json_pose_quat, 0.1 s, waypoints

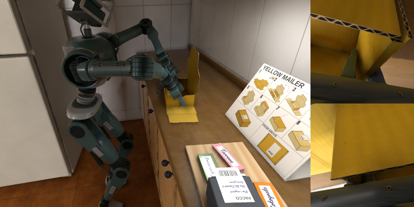R 523 -109 22, 53 1 -85, 0 100 1, 2. L 525 116 38, 51 -2 -86, 0 100 -2, 21. Base. Camera 368 -1049 552, 0 87 -49, 100 -1 -2
{"right": {"position": [0.523, -0.109, 0.022], "rotation": [0.278, 0.000, 0.961, 0.003], "gripper": 0.002}, "left": {"position": [0.525, 0.116, 0.038], "rotation": [0.263, -0.004, 0.965, -0.011], "gripper": 0.021}, "base": [0.000, 0.000, 0.000]}

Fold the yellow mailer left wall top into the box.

{"right": {"position": [0.523, -0.110, 0.019], "rotation": [0.281, 0.003, 0.960, 0.006], "gripper": 0.000}, "left": {"position": [0.525, 0.118, 0.035], "rotation": [0.262, 0.000, 0.965, 0.000], "gripper": 0.012}}
